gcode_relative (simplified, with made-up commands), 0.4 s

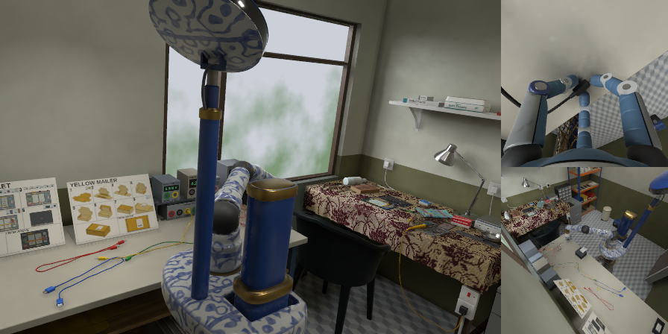R 332 -551 17, -2 -6 -100, -96 -28 4, 24, tips 0 -20 147, 17 10 146, -17 10 147. Base. Camera -876 666 818, 75 -61 -26, -61 -79 9

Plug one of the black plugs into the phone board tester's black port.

G91 G1 X-0.1 Y0.9 Z-2.1 A0.0 B0.0 C0.0 S24.2
M100 (index) 0.0 0.9 0.9
